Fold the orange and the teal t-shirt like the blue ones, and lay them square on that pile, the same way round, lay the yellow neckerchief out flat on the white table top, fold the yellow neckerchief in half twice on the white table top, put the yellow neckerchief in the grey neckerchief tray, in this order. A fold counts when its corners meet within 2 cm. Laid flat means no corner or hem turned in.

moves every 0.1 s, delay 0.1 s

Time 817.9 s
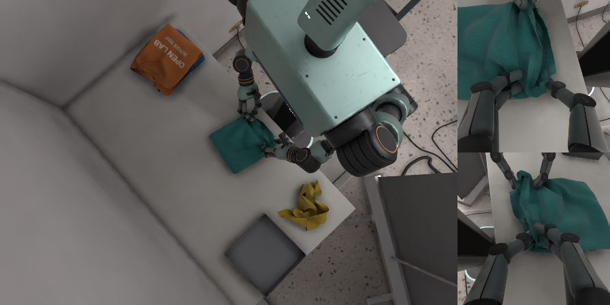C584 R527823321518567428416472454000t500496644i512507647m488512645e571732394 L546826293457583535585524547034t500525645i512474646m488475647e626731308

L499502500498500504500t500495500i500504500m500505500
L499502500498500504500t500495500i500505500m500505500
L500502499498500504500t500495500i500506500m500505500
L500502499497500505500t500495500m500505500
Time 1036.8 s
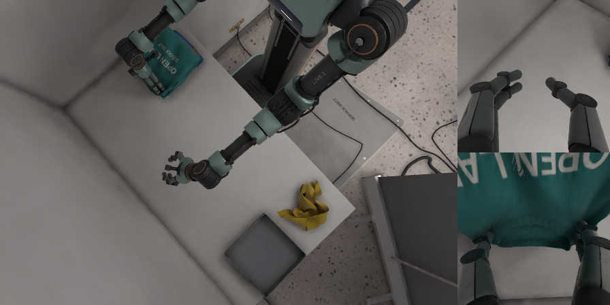C584 R423814360501600499567499426126t500424645i512575646m488572646e482737411 L450794268437577514521500598038t500528646i512473646m488473647e546730309

R501499501t500501500i500497501
R501498501t500501500i500497501
R501497501t500501500m500499500
R501497501i500498501m500499500
R501496500
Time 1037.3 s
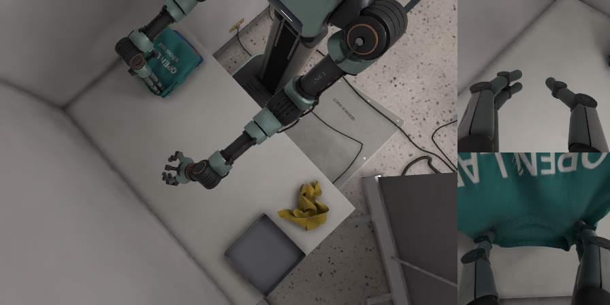C584 R423814360501600499567499426126t500426645i512572647m488573647e482737411 L450794268437577514521500598038t500528646i512473646m488473647e546730309

R501495500
R501494500i500500501
R501493501i500501500
R501492501
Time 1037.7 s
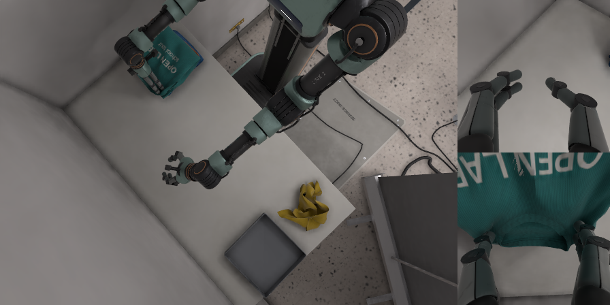C584 R423812360501600499567499426126t500426645i512572647m488573647e482737411 L450794268437577514521500598038t500528646i512473646m488473647e546730309

R501491501i500501499
R500489500
R499486499
R499483498
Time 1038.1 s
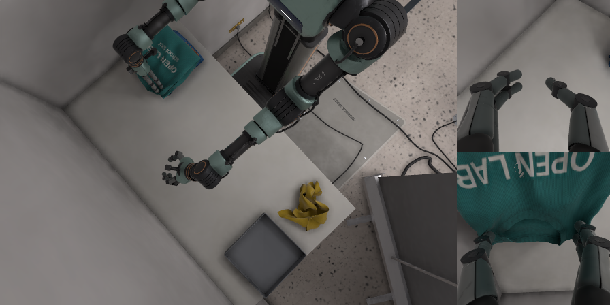C584 R423808360501600499567499426126t500426645i512573647m488573647e482738412 L450794268437577514521500598038t500528646i512473646m488473647e546730309

R497480497
R495478496
R493477494
R492478493
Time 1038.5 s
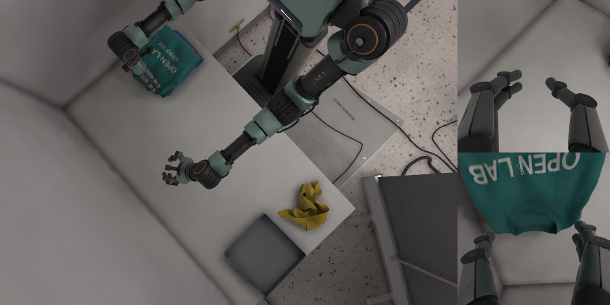C584 R421800358501600499567499426126t500426645i512573646m488573647e481737411 L450794268437577514521500598038t500528646i512473646m488473647e546730309

R492480492
R494484494
R495488495
R497492497
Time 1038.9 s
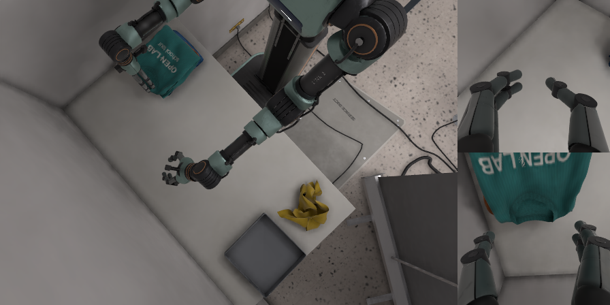C584 R418793355501600499567499426126t500426645i512573646m488573647e478736409 L450794268437577514521500598038t500528646i512473646m488473647e546730309

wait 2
R501499500
hold
Rt500504500i500495500m500496500
R500499501t500512500i500488500m500488500
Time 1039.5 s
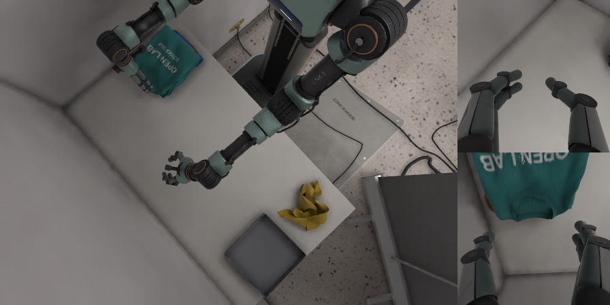C584 R417792354501600499567499426126t500426645i512573646m488573647e477736407 L450794268437577514521500598038t500528646i512473646m488473647e546730309

Rt500512500i500488500m500488500
R499499503501500501500t500510500i500489500m500489500
R498499504t500507500i500489500m500489500
R496500505501500501500t500505500i500488500m500489500
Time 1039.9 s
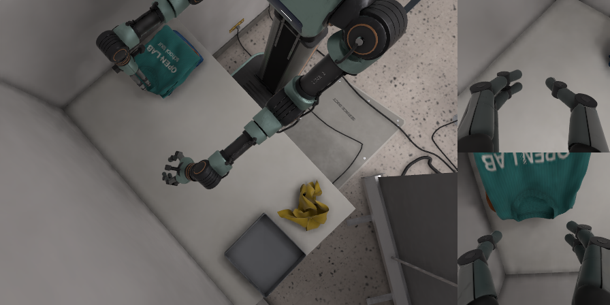C584 R417792355500600500567500426103t500439646i512559647m488559647e477736408 L450794268437577514521500598038t500528646i512473646m488473647e546730309

R495500505501500501500t500505500i500488500m500489500
R495500505501499501500t500506500i500488500m500489500
R496500506502499501500t500507500i500488500m500489500
R496500506502500501500t500508500i500488500m500489500
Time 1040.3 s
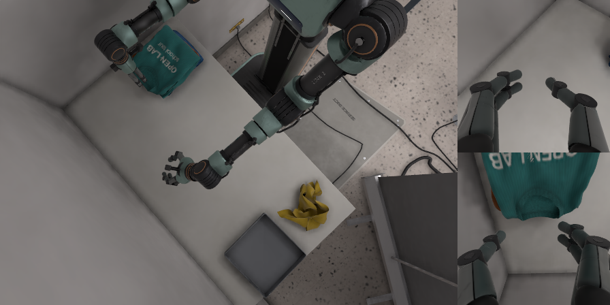C584 R414792357499600501567502426083t500446646i512545647m488546647e475735408 L450794268437577514521500598038t500528646i512473646m488473647e546730309

R495500506t500509500i500488500m500488500
R495499506501500501500t500509500i500488500m500488500
R495499506t500509500i500488500m500488500
R495500506502500501500t500509500i500490500m500488500
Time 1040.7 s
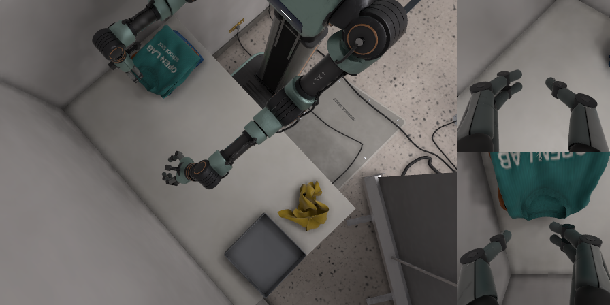C584 R412793359498600503567504426060t500456646i512532647m488533647e474735409 L450794268437577514521500598038t500528646i512473646m488473647e546730309

R495500506502500501500t500511500i500495500m500494500
R496500505t500512500i500496500m500495500
R496499505501500501500t500512500
R495500506502500502500t500503499i500496499m500495499
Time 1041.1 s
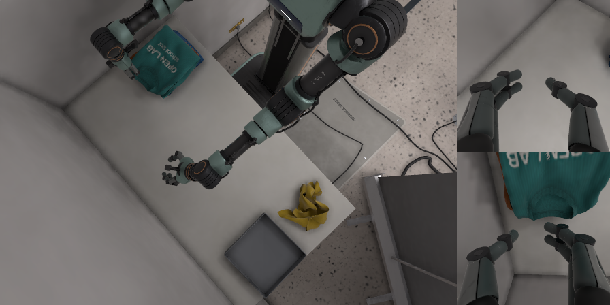C584 R410793361497600505567506426039t500468646i512524647m488525647e472735410 L450794268437577514521500598038t500528646i512473646m488473647e546730309

R495499506t500511496i500490497m500489497
R495500506501499501500t500504499i500498499m500498499
R495499506501499501500t500512497i500494498m500494498
R495500506502500501500t500499502i500505502m500506502
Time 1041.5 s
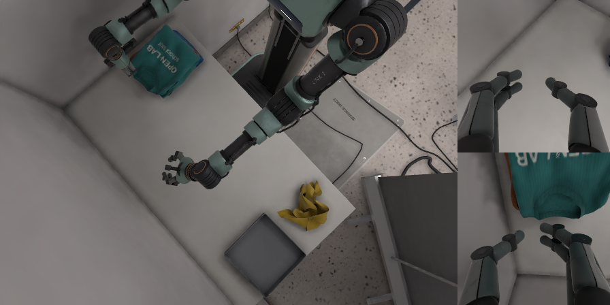C584 R407793364495600508568509427024t500477644i512518645m488518645e471734410 L450794268437577514521500598038t500528646i512473646m488473647e546730309

R495500505m500505501
R495500505501500501500t500496502
R495500506501500501500
R496500506502500501500
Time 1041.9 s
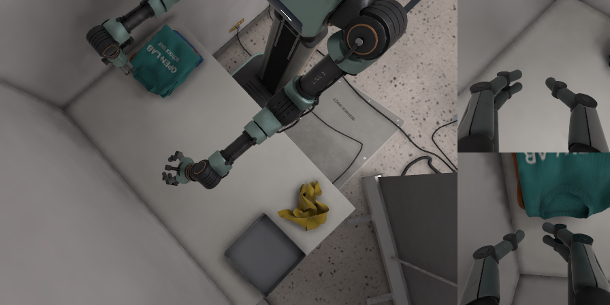C584 R404794366494599509567511427029t500476645i512522647m488522646e470734411 L450794268437577514521500598038t500528646i512473646m488473647e546730309

R496499506502500501500
R496499505
R497499504501500501500
R499499503
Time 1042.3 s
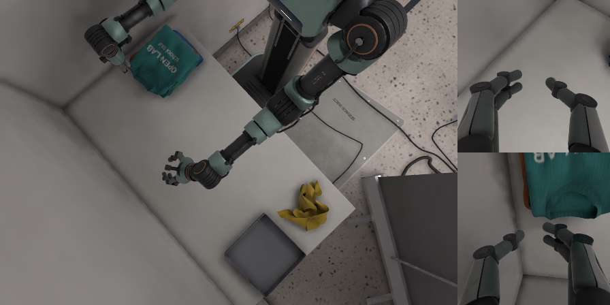C584 R402794368493599512567513427029t500476645i512522647m488523646e469733411 L450794268437577514521500598038t500528646i512473646m488473647e546730309

R500499501
hold
hold
R501499501
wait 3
R504499502t500505500i500496500m500496500
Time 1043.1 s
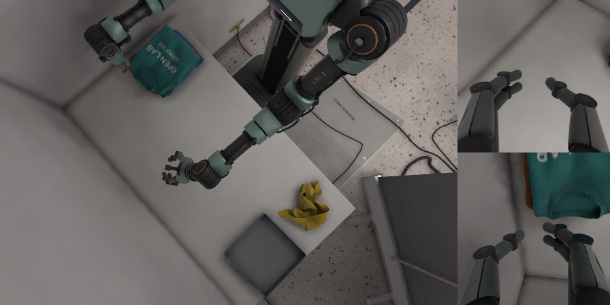C584 R402794368493599512567514427029t500476645i512522647m488523646e468733411 L450794268437577514521500598038t500528646i512473646m488473647e546730309

R507499504
R512499508501499499500t500504500m500496500
R516499512502499499500t500503499i500497499
R520499515502499499500t500508498i500493498m500494499
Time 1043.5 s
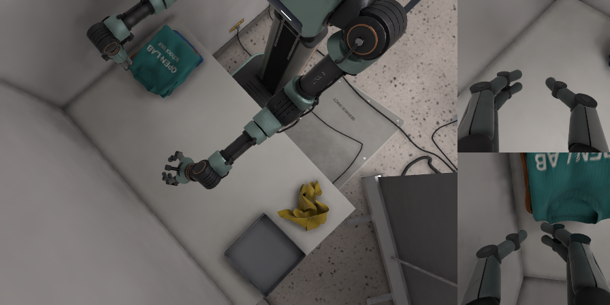C584 R405794370493599513568514428021t500481645i512519647m488519646e470734413 L450794268437577514521500598038t500528646i512473646m488473647e546730309

R522500517502500498500t500500501i500499500m500499500
R523500518502500498500t500498501
R522500518502499498500i500503501
R523500519502499498500t500498500
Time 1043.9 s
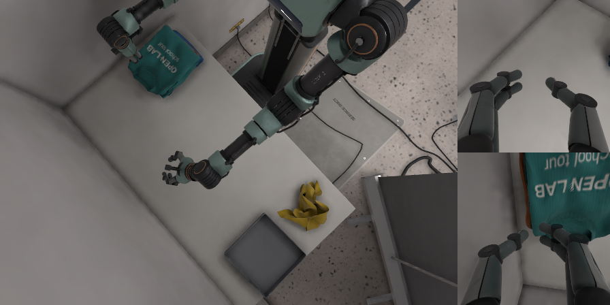C584 R413794377495599516569515429018t500482646i512517646m488517646e476736420 L450794268437577514521500598038t500528646i512473646m488473647e546730309

R522500519
R522501519501500498500
R522502519
R521503519
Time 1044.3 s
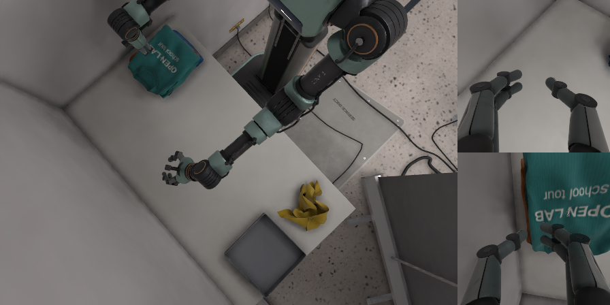C584 R422795385498598517570514429020t500481645i512518647m488518646e482737428 L450794268437577514521500598038t500528646i512473646m488473647e546730309

R521503519501499499500
R521504519501499498500
R521506519
R518510517500500499500
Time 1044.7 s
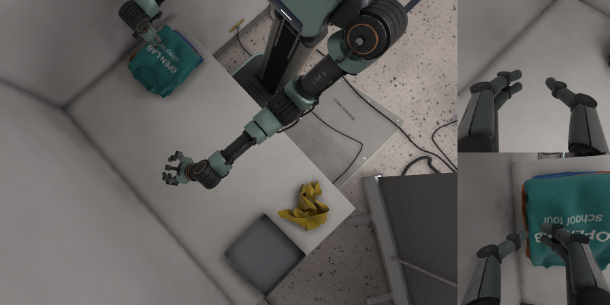C584 R431797393499598518570514430020t500481645i512518647m488518646e488737437 L450794268437577514521500598038t500528646i512473646m488473647e546730309

R517514515500500498500
R512517510
R506518506
R502514502
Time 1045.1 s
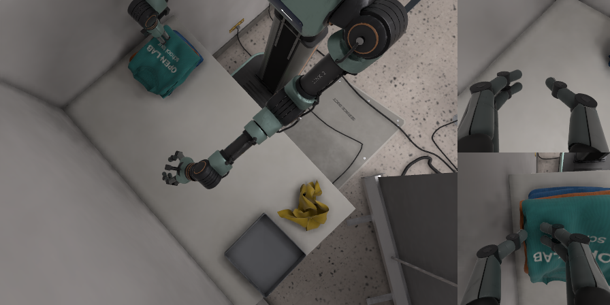C584 R436803398501598518571512430020t500481645i512518647m488518646e492736443 L450793268437577514521500598038t500528646i512473646m488473647e546730309

R501509501
R501504500
hold
hold
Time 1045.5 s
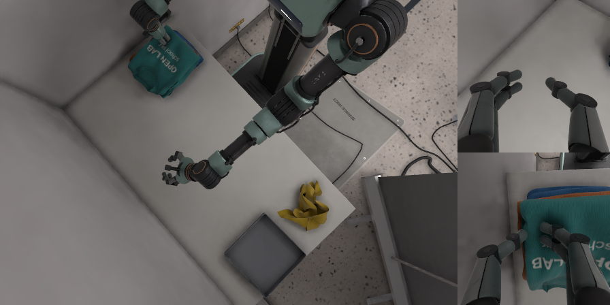C584 R436807399501598518571512430020t500481645i512518647m488518646e493736442 L450794268437577514521500598038t500528646i512473646m488473647e546729309

hold
R501501500
R501503500
R501504500
R501504500
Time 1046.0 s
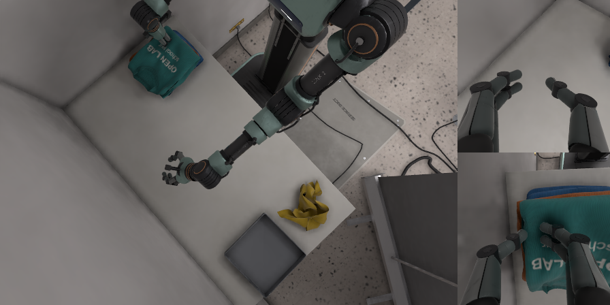C584 R436808399501598518571512430020t500481645i512518647m488518646e493736441 L450794268437577514521500598038t500528646i512473646m488473647e546730309

R502503501
R503502502
R503501503
R504500503
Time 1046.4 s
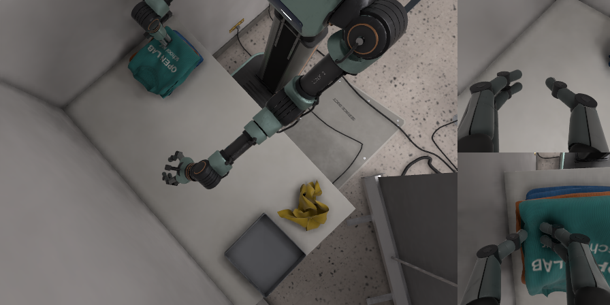C584 R437809399501598518571512430020t500481645i512518647m488518646e494736441 L450794268437577514521500598038t500528646i512473646m488473647e546730309

R504499504m500500501
R505499504
R504499504
R504499503m500501500
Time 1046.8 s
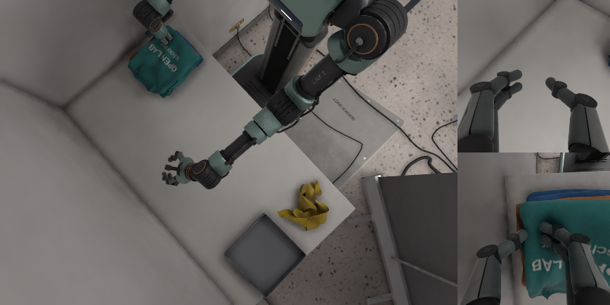C584 R438809400501598518571512430020t500481645i512518647m488518647e495736443 L450794268437577514521500598038t500528646i512473646m488473647e546730309

Ri500501500
hold
R501500501
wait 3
R503500501
R504500500
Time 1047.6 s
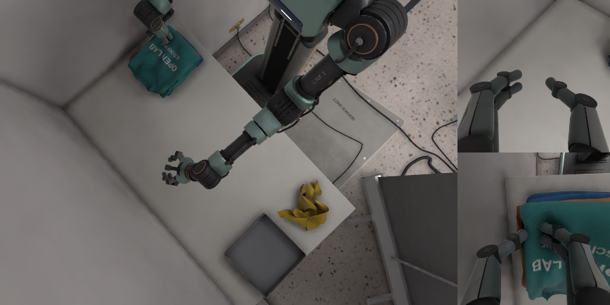C584 R439809401501598518571512430020t500481645i512518647m488518646e495736444 L450794268437577514521500598038t500528646i512473646m488473647e546730309

R506500500
R507500500
R507500500
R506500499
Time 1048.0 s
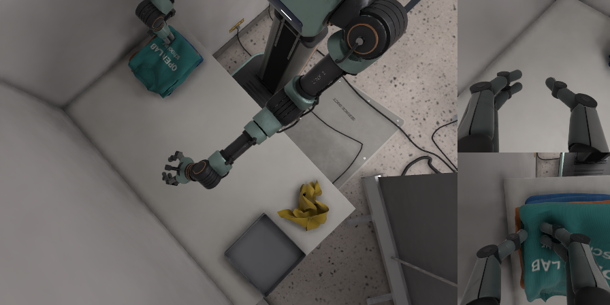C584 R440809401501598518571512430020t500481645i512518646m488518646e497736444 L450794268437577514521500598038t500528646i512473646m488473647e546730309

R505500500
hold
hold
Rm500502501
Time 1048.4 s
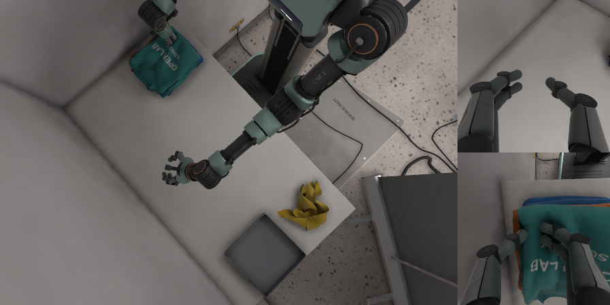C584 R442810401501598518571512430020t500481645i512518646m488518647e498736444 L450794268437577514521500598038t500528646i512473646m488473647e546730309

hold
R502499500
hold
R502498500
R501497501
R501495501
R501494500
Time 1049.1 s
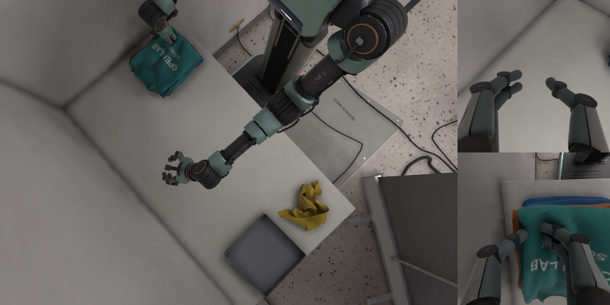C584 R442809400501598518571512430020t500481645i512518646m488518647e498736444 L450794268437577514521500598038t500528646i512473646m488473647e546730309

R501492500
R501491500m500500499
R501489500
R501488499
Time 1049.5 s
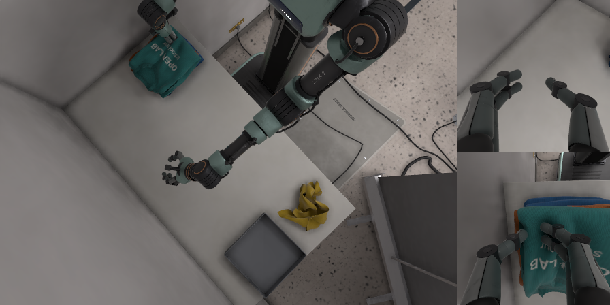C584 R442806400501598518571512430021t500481645i512518646m488519647e498736445 L450794268437577514521500598038t500528646i512473646m488473647e546730309

R500486497m500499500
R499485494
R497485490
R497487489
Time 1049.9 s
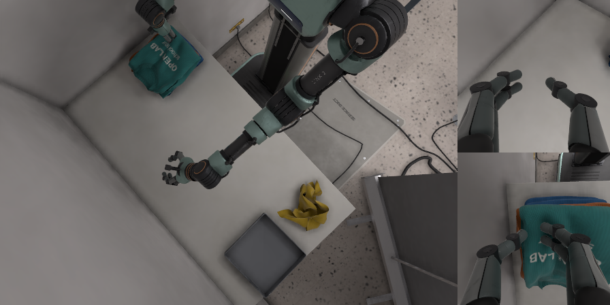C584 R442801399501598518571512430020t500481645i512518647m488518646e497735445 L450793268437577514521500598038t500528646i512473646m488473647e546730309

R498491492
hold
hold
hold
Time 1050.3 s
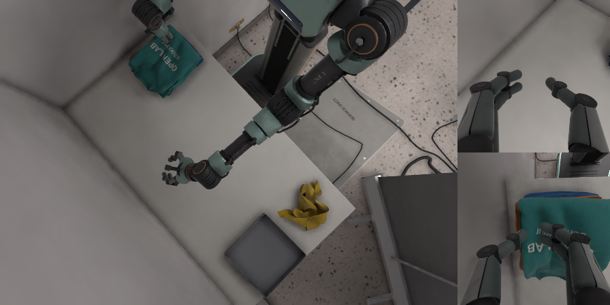C584 R441797396501598518571512430020t500481645i512518647m488518646e497736442 L450794268437577514521500598038t500528646i512473646m488473647e546730309

hold
hold
B499508500
B498523500
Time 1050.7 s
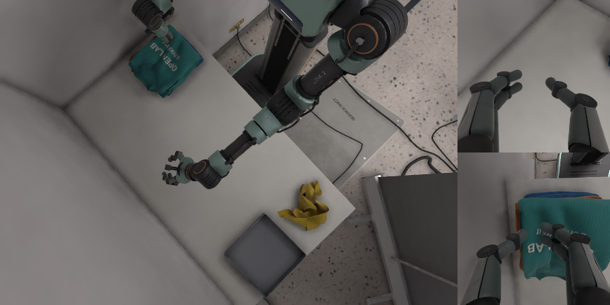C584 R441798396501598518571512430020t500481645i512518647m488518646e497736442 L450794268437577514521500598038t500528646i512473646m488473647e546730309

B496539500
B495552501
B494558501
B495561499
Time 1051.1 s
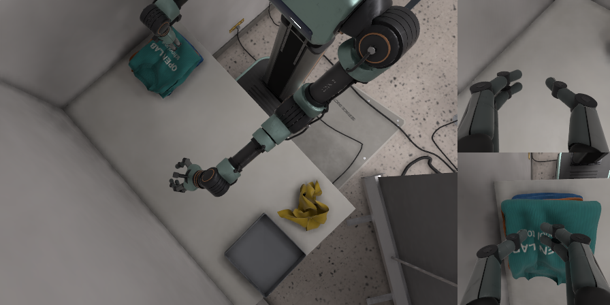C584 R449798387501598518571512430020t500481645i512518647m488518646e507737432 L459793259438577513521500598038t500528646i512473646m488473647e557730300

B495556501
B495545501
B497529501
B499513501
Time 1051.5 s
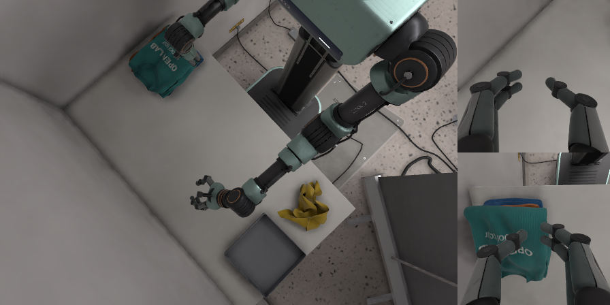C584 R468797372500598518571512430020t500481645i512518647m488518646e526737415 L477792244437576514521500598038t500528646i512473646m488473647e575730283

hold
hold
hold
hold
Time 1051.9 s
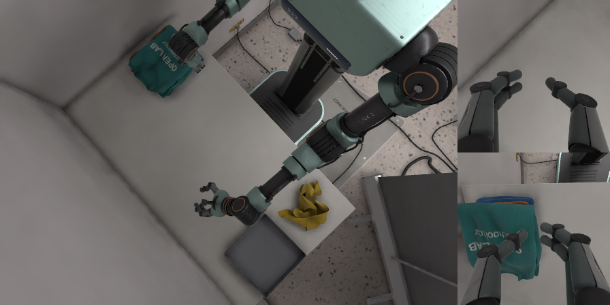C584 R468798369501598518571512430020t500481645i512518647m488518646e527737412 L478793241438577514521500598038t500528646i512473646m488473647e576729281

hold
hold
hold
R499503501500499500500
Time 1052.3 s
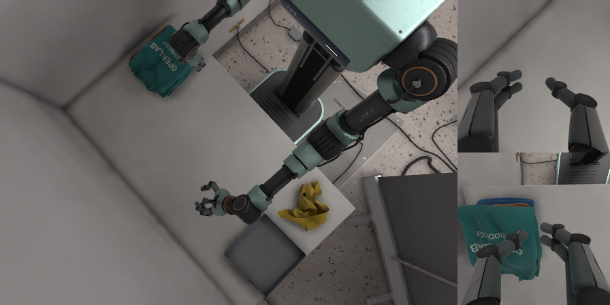C584 R470797369501598518571512430020t500481645i512518647m488518646e529737412 L480793241437577514521500598038t500528646i512473646m488473647e577730280

hold
hold
R503498498500501500500t500491500i500508500m500509500 L505500498499501500500t500494500i500505500m500505500
R503498495499501500500t500485500i500515500m500515500 L508500496498502500500
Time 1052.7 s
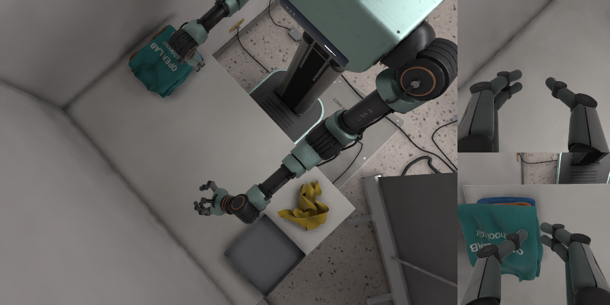C584 R469797370501598518571512431020t500481645i512518647m488518646e528737412 L478793242437577514521500598038t500528646i512473646m488473647e577730281

R502498494498501501500 L510501496497505499500m500505500
R501499494497501501500i500509500 L512501496495507498500t500496499
R500499494496502500500 L515499495492510498500t500491497i500506498m500507498
R500498493494502500500 L520499495490512498500t500500499i500501500m500501500
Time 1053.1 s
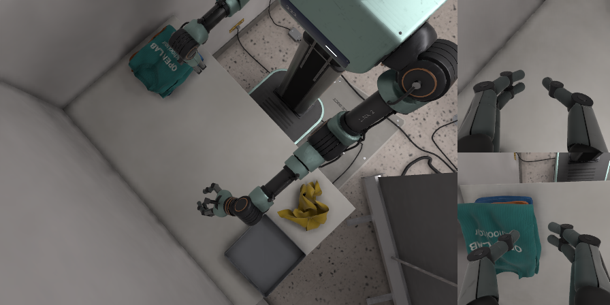C584 R469796368501599516570511429048t500467646i512532647m488531647e528737412 L482793240439578514527504596027t500522646i512478646m488478647e578730280

R500497491494503501500 L522500494490513497500t500502500
R501496490494503501500 L523501493490513497500
R501496490494503500500 L522500493490513497500t500502501
R500497491494502500500 L522501493490513497500
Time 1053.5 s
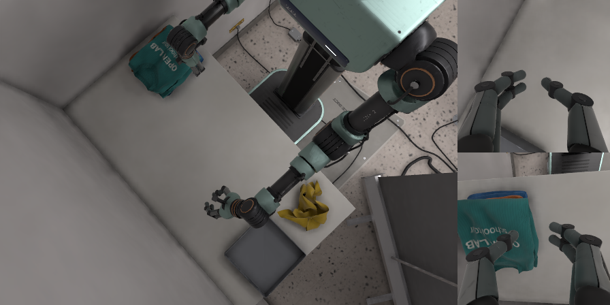C584 R468795365501600508567505426050t500466645i512533647m488533646e526737414 L490792238445582512544516588025t500521645i512479646m488480646e583732280

R500498491494502501500 L520500494490513497500m500499500
R500498491494503501500 L521501495490513497500
R500497491494503500500 L521501495490512497500
R500497491495503500500 L522501494489513497500
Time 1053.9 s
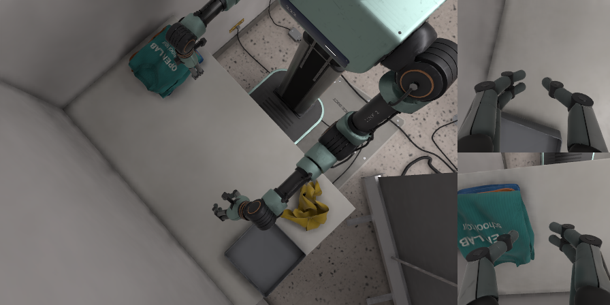C584 R468793361500600499564499423050t500466645i512533647m488533646e525736417 L498792235451586510560526576026t500522645i512479646m488479646e588734281

R500497490494502501500 L521501494489513497500
R501497490494502501500 L520500495490513497500
R501497491494503500500 L521501495490513497500
R500498490494503500500 L522501495490513497500
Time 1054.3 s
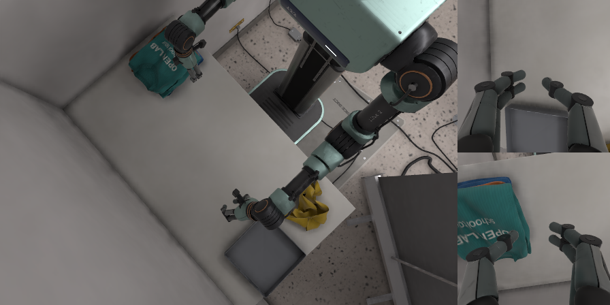C584 R467792358500600491561493421050t500466645i512533647m488533646e524735418 L507792233456590505574533559026t500522645i512479646m488479646e593735282

R500498491494503501500 L521502496490513497500
R500497491494502501500 L520501496490513497500
R501497491494503500500 L521502495491513497500
R500497490494503500500 L522502495491514496500
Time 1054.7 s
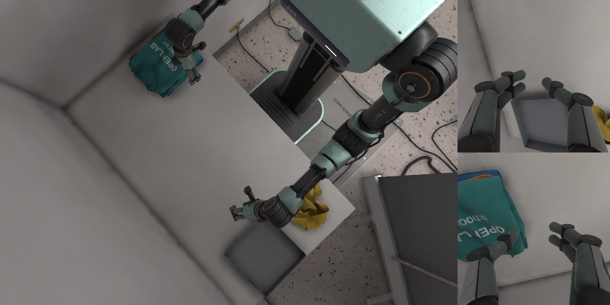C584 R466790354499599483557487419050t500466645i512533647m488533646e523734420 L515792231460592500585537539026t500522645i512479646m488479646e598736283

R500497489494503501500 L523503495492514496500
R500497489494502501500 L524503495493514496500
R501497489493503501500 L525505496493515496500
R501497490493503500500 L524506496493515496500
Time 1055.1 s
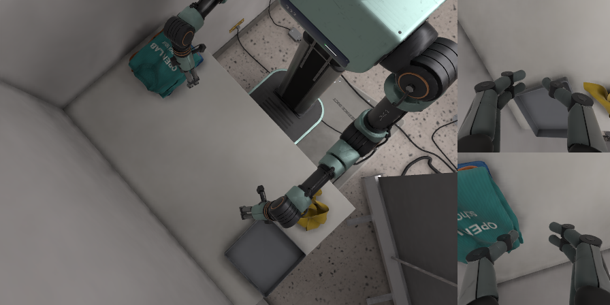C584 R465788350498597475554480418050t500466645i512533647m488533646e522734422 L524792229465594496592535517026t500522645i512479646m488479646e605737283

R500497491494503500500 L524507496493515496500
R500497491494503501500 L523507496493515496500
R500497489494503501500 L524509496493514495500
R501497489494503501500 L523509496493514496500
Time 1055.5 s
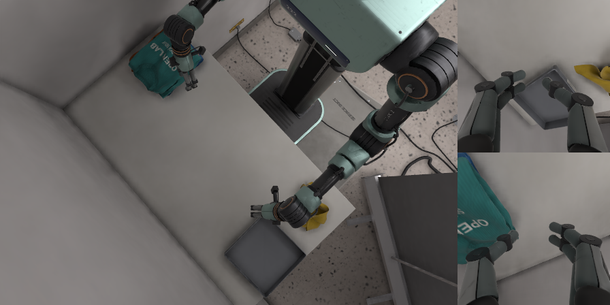C584 R464787347496594466550473418050t500466645i512533647m488533646e521733424 L533794228470595494595530493026t500522645i512479646m488479646e612737283

R501497489494503500500 L523509497493515496500
R501497490493503500500 L522510497492515496500
R500497490493503501500 L521511497492515496500
R500498491494503501500 L519510498493514496500
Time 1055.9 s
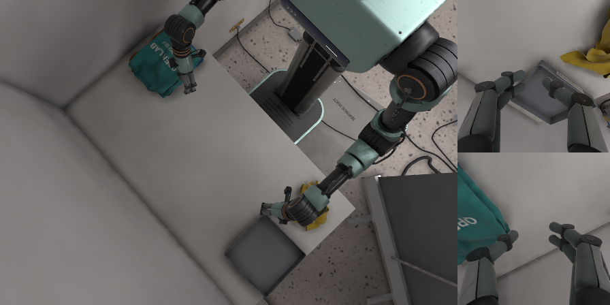C584 R464785342494591458546465419050t500466645i512533647m488533646e522733424 L542798226474596489593522471026t500522645i512479646m488479646e618736284

R501498490494502501500 L517510499493514496500
R501497489493503501500 L516512498493514496500
R500495486491504501500 L518518498495510497500
R499494483489505500500 L520523498498506498500
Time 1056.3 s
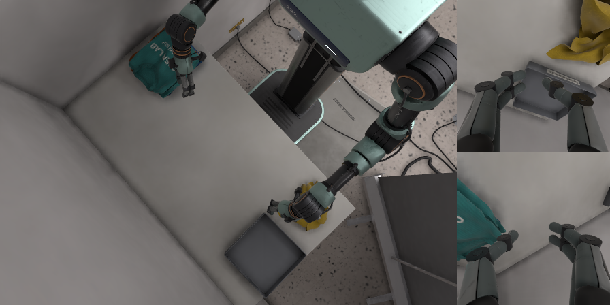C584 R463783339491586450544458420050t500466645i512533647m488533646e523732425 L549802226477596484586513451026t500522645i512479646m488479646e623736286

R499495483489505500500 L518525499
R500496486491504501500 L513523499
R501497489494503501500 L508518500
R501498493496502501500 L504512500
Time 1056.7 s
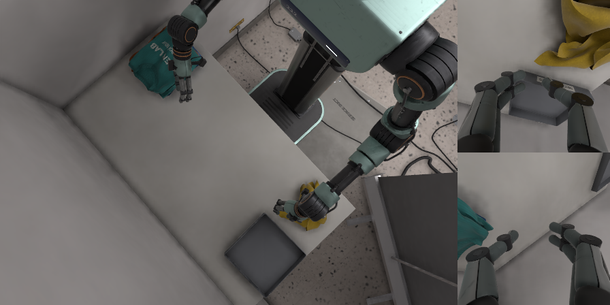C584 R461781333487578439538447424050t500466645i512533647m488533646e524733425 L556810225478596484583510446026t500522645i512479646m488479646e626735286

L502506500
hold
hold
hold
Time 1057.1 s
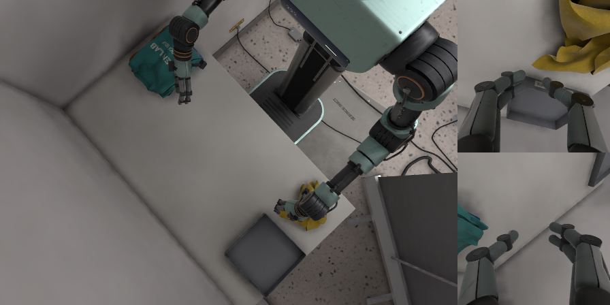C584 R461780331485576437537445425050t500466645i512533647m488533646e525733425 L557813225478596484584510446026t500522645i512479646m488479646e625736286

R503501498 L502502500
R504502497 L502503499
R504502496
hold
hold
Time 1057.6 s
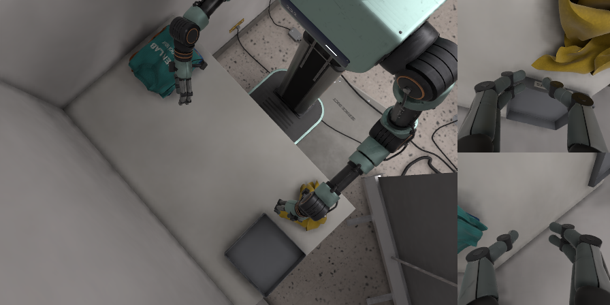C584 R461780330485576437537445425050t500466645i512533647m488533646e526733424 L557813225478596484584510446026t500522645i512479646m488479646e625736286

hold
L501504500
L501507499501500499500
L501511498502499497500
L501513497502499496500
